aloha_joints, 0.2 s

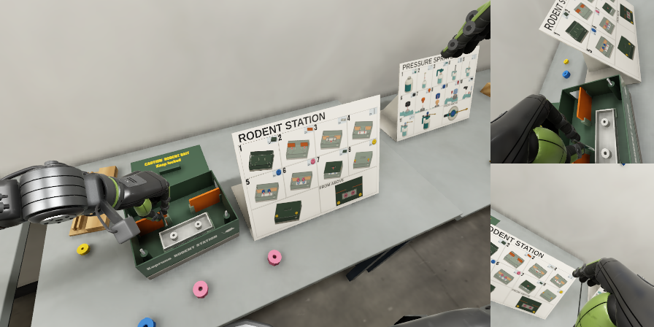R joints 14 99 37 118 104 -99 33, 319 -375 477, 0 0 -100, 100 0 0, 96, tips 15 -12 123, 21 106 124, 4 106 125, -13 107 122, -28 104 102. L joints 89 56 -102 132 56 -52 44, 386 113 168, 1 1 -100, -72 69 0, 0, tips 16 -38 125, 16 -54 126, 6 -44 66, -10 -42 59, -22 -41 54. Torso joints 461. Base. Camera 98 -16 626, 64 -13 -76, -20 -98 0
[1.555, 0.981, -1.775, 2.310, 0.970, -0.907, 0.759, 0.00, 0.016, -0.038, 0.125, 0.016, -0.054, 0.126, 0.006, -0.044, 0.066, -0.010, -0.042, 0.059, -0.022, -0.041, 0.054, 0.251, 1.727, 0.647, 2.052, 1.817, -1.719, 0.579, 1.00, 0.015, -0.012, 0.123, 0.021, 0.106, 0.124, 0.004, 0.106, 0.125, -0.013, 0.107, 0.122, -0.028, 0.104, 0.102, 0.461, 0.000, 0.000, 0.000]

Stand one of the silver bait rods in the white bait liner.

[1.541, 0.985, -1.778, 2.308, 0.951, -0.896, 0.762, 0.00, 0.017, -0.044, 0.123, 0.018, -0.047, 0.124, 0.006, -0.044, 0.066, -0.011, -0.042, 0.059, -0.021, -0.041, 0.053, 0.251, 1.728, 0.647, 2.052, 1.817, -1.719, 0.579, 1.00, 0.015, -0.012, 0.123, 0.021, 0.106, 0.124, 0.004, 0.106, 0.125, -0.013, 0.107, 0.122, -0.028, 0.104, 0.102, 0.461, 0.000, 0.000, 0.000]
